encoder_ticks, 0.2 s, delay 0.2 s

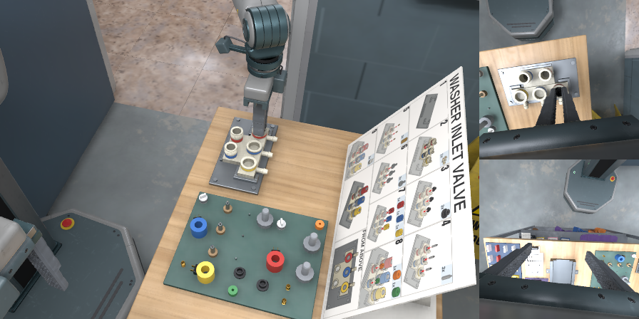R joints 101 56 -81 124 -75 101 -110, 476 -277 238, 0 0 -100, 0 100 0, 128. L joints 79 53 -85 108 -97 89 -120, 573 310 48, 0 0 -100, -10 99 0, 14. Torso joints 714. Camera 777 -346 776, -23 59 -78, 93 36 0
3197,2684,1124,3462,1199,3199,801,128,2951,2656,1085,3276,944,3058,686,14,714

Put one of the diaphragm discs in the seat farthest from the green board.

3198,2684,1125,3462,1199,3199,801,128,2950,2657,1085,3276,945,3058,685,29,714
